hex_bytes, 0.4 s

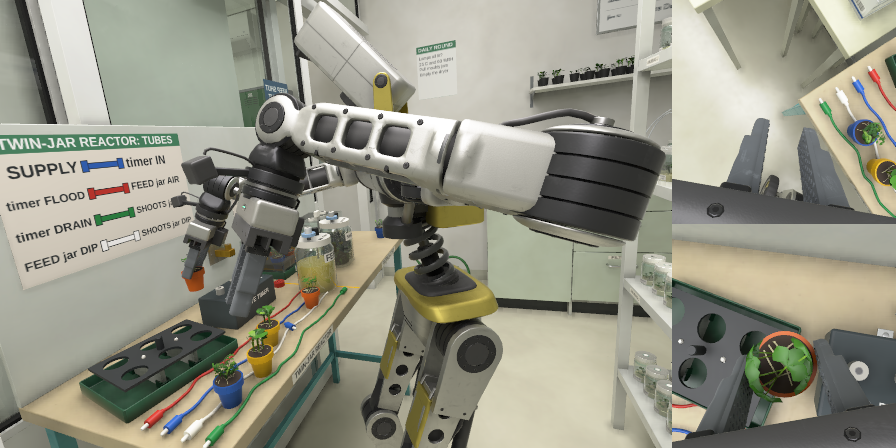R -353 237 782, -47 88 0, 0 0 100, 48. L -131 162 392, -39 91 -17, -39 0 92, 25. Base. Camera 408, -2 21 98, 99 10 0

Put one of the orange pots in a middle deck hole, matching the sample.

7CA35C9088C580E65E955800800800800800800C4A800800800
